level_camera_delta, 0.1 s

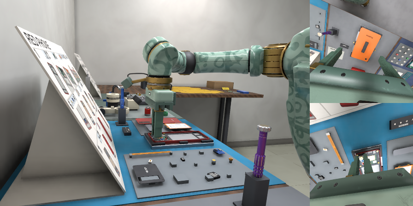R 13 184 578, 0 100 0, -26 0 97, 13. L 231 -13 150, 0 100 0, 40 0 -91, 110. Base. Camera 221, 1 18 98, 100 -5 0

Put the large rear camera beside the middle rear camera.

R500503500500500500497 L500500500 B500500500
